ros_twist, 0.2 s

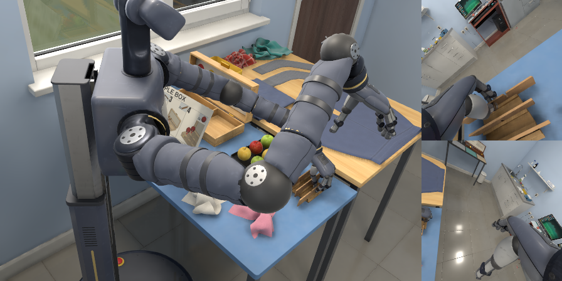R 568 -224 536, 0 0 -100, 100 0 0, 96, tips 15 -12 123, 21 106 124, 4 106 125, -13 107 122, -28 104 102. L 684 105 35, 0 0 -100, -63 77 0, 0, tips 15 -41 124, 25 -54 126, 6 -54 125, -10 -40 62, -21 -39 56. Base. Camera 121 -965 1061, 11 79 -60, 99 -9 7

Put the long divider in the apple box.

right_twist: {linear: {x: 0.000, y: 0.000, z: 0.000}, angular: {x: 0.00, y: 0.00, z: 0.00}}
right_gripper: {position: 0.096}
right_thumb: {thumb_x: 0.000, thumb_y: 0.000, thumb_z: 0.000}
right_index: {index_x: 0.000, index_y: 0.000, index_z: 0.000}
right_middle: {middle_x: 0.000, middle_y: 0.000, middle_z: 0.000}
right_ring: {ring_x: 0.000, ring_y: 0.000, ring_z: 0.000}
right_little: {little_x: 0.000, little_y: 0.000, little_z: 0.000}
left_twist: {linear: {x: -0.002, y: 0.005, z: 0.019}, angular: {x: 0.00, y: 0.00, z: 0.00}}
left_gripper: {position: 0.000}
left_thumb: {thumb_x: 0.000, thumb_y: 0.000, thumb_z: 0.000}
left_index: {index_x: 0.000, index_y: 0.000, index_z: 0.000}
left_middle: {middle_x: 0.000, middle_y: 0.000, middle_z: 0.000}
left_ring: {ring_x: 0.001, ring_y: 0.001, ring_z: -0.009}
left_little: {little_x: -0.003, little_y: 0.000, little_z: -0.007}
cmd_vel: {linear: {x: 0.000, y: 0.000}, angular: {z: 0.00}}
